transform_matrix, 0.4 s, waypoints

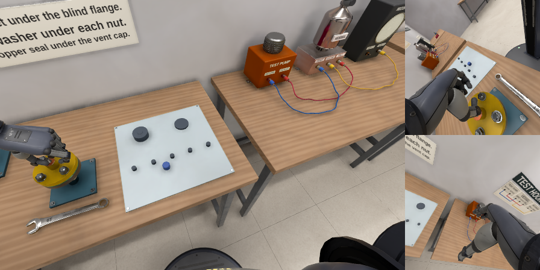R 479 -292 509, 0 0 -100, 100 0 0, 96, tips 15 -12 123, 21 106 124, 4 106 125, -13 107 122, -28 104 102. L 441 338 152, 5 0 -100, 6 100 0, 14, tips 18 -27 106, 17 -67 108, 7 -43 74, -10 -40 66, -22 -39 59. Camera 124 -13 606, 60 -10 -79, -17 -99 0
right matrix: 0.000 1.000 -0.001 0.479 1.000 0.000 0.000 -0.292 0.000 -0.001 -1.000 0.509; gripper: 0.096; thumb: 0.015 -0.012 0.123; index: 0.021 0.106 0.124; middle: 0.004 0.106 0.125; ring: -0.013 0.107 0.122; little: -0.028 0.104 0.102
left matrix: -0.997 0.055 0.054 0.441 0.055 0.998 -0.003 0.338 -0.055 0.000 -0.999 0.152; gripper: 0.014; thumb: 0.018 -0.027 0.106; index: 0.017 -0.067 0.108; middle: 0.007 -0.043 0.074; ring: -0.010 -0.040 0.066; little: -0.022 -0.039 0.059

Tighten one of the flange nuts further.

right matrix: 0.000 1.000 0.000 0.479 1.000 0.000 0.001 -0.292 0.001 0.000 -1.000 0.509
left matrix: -0.922 -0.382 0.070 0.442 -0.381 0.924 0.030 0.341 -0.076 0.001 -0.997 0.141; thumb: 0.018 -0.026 0.107; index: 0.017 -0.067 0.107; middle: 0.007 -0.044 0.073; little: -0.021 -0.039 0.059
